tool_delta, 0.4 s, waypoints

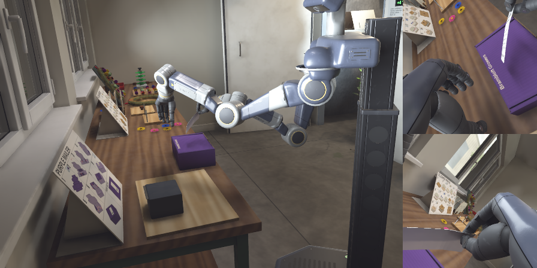R -35 374 1534, -47 71 53, -52 -71 48, 0, tips 16 41 123, 17 51 125, 6 45 63, -10 43 56, -22 42 51. L -156 378 1394, 1 100 -5, 22 -5 -97, 59, tips 15 -10 124, 21 -84 126, 4 -84 125, -12 -85 121, -27 -84 111. Base. Camera 1346, -2 30 95, 100 7 0

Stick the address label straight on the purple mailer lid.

R506495537483482520500t506511496i502488495m500500500r500500500l500500500 L518465526498501501501t500500500i500499500m500501500r500500500l499497498 B500500500
